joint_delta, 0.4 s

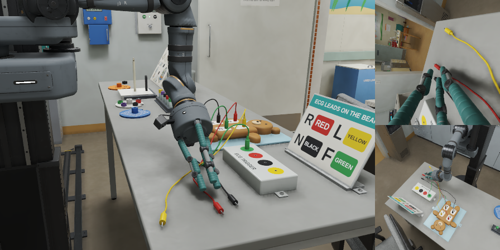R joints -88 -15 77 106 -96 64 16, 238 460 893, 82 0 -57, -29 -87 -41, 24. Torso joints 887. Base. Camera 858 208 1232, -91 29 -30, 30 95 0

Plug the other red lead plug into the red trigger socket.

R543494529490444500524500 B500500500
